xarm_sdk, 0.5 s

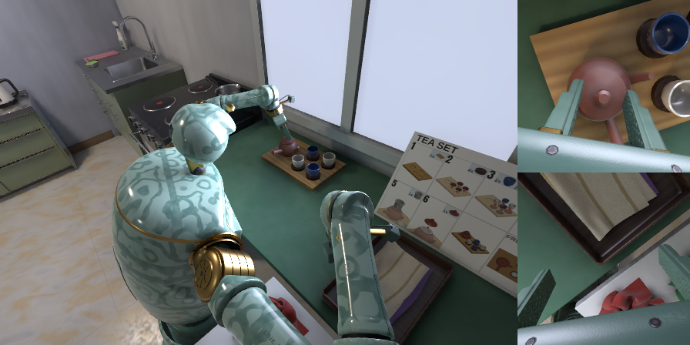R 395 -308 940, 9 -1 -100, -21 -98 -1, 110. L 589 350 896, 33 -10 -94, -24 -97 2, 43. Base. Camera 145 -549 1519, 23 74 -64, 91 -39 -12
right.set_servo_cartesian([394.7, -308.2, 940.3, -179.6, -5.4, -12.3])
right.set_gripper_position(849)
left.set_servo_cartesian([589.4, 349.8, 896.1, 179.0, -20.3, -13.3])
left.set_gripper_position(331)
base.move(0.0, 0.0, 0.0)

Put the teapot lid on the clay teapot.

right.set_servo_cartesian([394.7, -308.4, 940.3, -179.6, -5.4, -12.3])
left.set_servo_cartesian([554.7, 358.0, 954.3, 179.3, -19.0, -12.3])
left.set_gripper_position(577)
